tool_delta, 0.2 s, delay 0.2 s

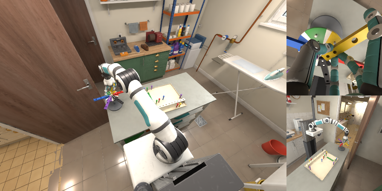R -315 712 660, -1 100 1, 99 1 -12, 17, tips 0 -17 145, 89 -29 145, 9 13 145, -9 13 145, -89 -29 145. Base. Camera 933, 0 78 63, 100 0 0

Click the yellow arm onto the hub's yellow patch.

R501499525501502500485t500531475i500500500m491473481r509473481l500500500 B500500500
